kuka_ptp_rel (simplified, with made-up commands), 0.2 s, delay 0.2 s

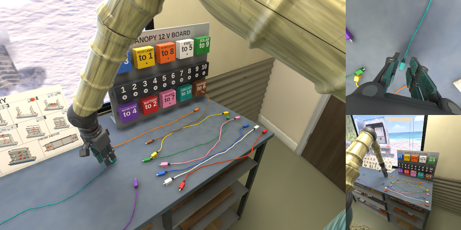R joints 123 -14 16 86 -25 -38 110, 803 31 903, 7 -14 -99, 93 36 1, 26. Torso joints 706. Camera 231 162 1439, 64 -54 -55, -66 -75 -3

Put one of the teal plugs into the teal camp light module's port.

PTP_REL {A1 -1.06, A2 -0.33, A3 -0.49, A4 -0.56, A5 0.06, A6 0.52, A7 0.01}
